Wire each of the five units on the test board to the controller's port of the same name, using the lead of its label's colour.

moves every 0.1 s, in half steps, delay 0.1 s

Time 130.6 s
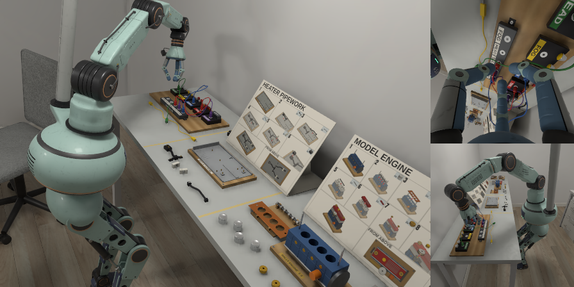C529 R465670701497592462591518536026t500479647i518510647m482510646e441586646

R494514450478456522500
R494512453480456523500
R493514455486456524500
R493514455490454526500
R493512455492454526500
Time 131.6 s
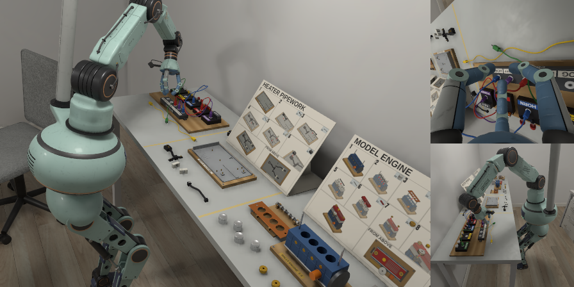C529 R461678675504583445516554583026t500479647i518510647m482510646e439575640

R496512463513452517500
R496512463513454514500
R495518456508468509500
R497522452506484506500
R499514469
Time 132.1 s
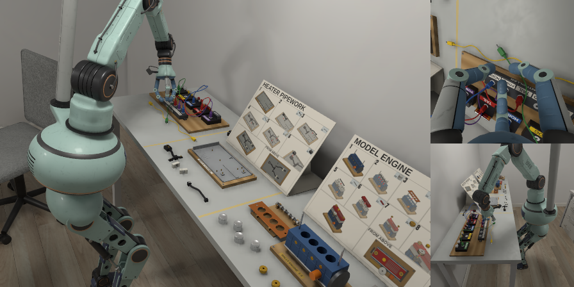C529 R460682664512589456476545586026t500479647i518510647m482510646e437565631

hold
R500500500
hold
R502506497
R507528483502504501500
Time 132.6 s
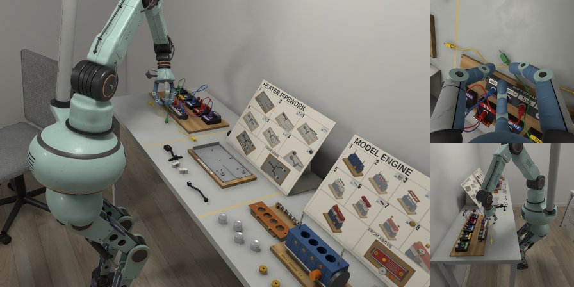C529 R460683662512590457475544586026t500479647i518510647m482510646e438564630

R511550472503506499500
R513558468503504499500
R511556472502504501500
R505544482502502501500
R502530492t500505500i495498500m504498500
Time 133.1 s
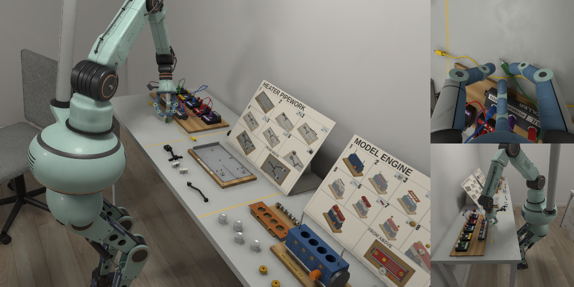C529 R463697655510590458478543588026t500479647i518510647m482510646e443569633

R501516498
R500506500t500505500i495497500m508496500
R500504500t500505500i495497500m504498500
R500504500t500505500i496497500m504498500
Rt500501499i497499499m502499499
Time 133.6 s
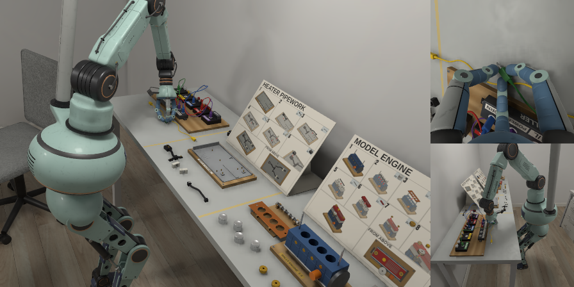C529 R463700654510591459478542588014t500485647i513507647m487507647e443571634

Rt500506496i490496494m510495494
Rt500512493i483492489m517491489
Rt500513493i480490487m520490488
R500500500i480492488m519492489
R500490500t500508496
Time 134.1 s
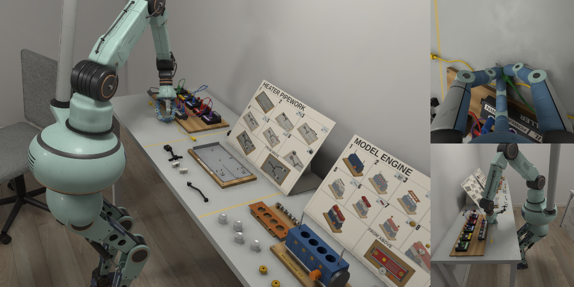C529 R463700654510591459478542588006t500491644i512504646m489504645e443571634

R500478500
R500462500m519493489
R500454500
R500470500
Ri479494487
